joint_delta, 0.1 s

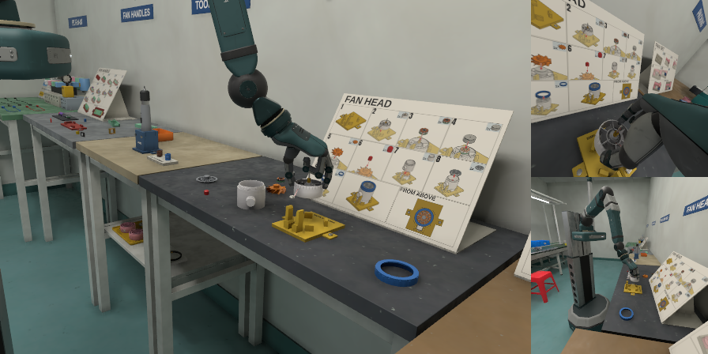R joints 11 59 105 -25 25, 631 -86 99, 16 23 -96, 86 -51 2, 36, tips 15 12 124, 15 81 125, 6 46 63. Torso joints 781. Base. Camera 321 -860 343, 26 93 -27, 97 -26 4

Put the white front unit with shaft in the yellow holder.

R516504498496496485t500510499i500489499m500500500 B500500500
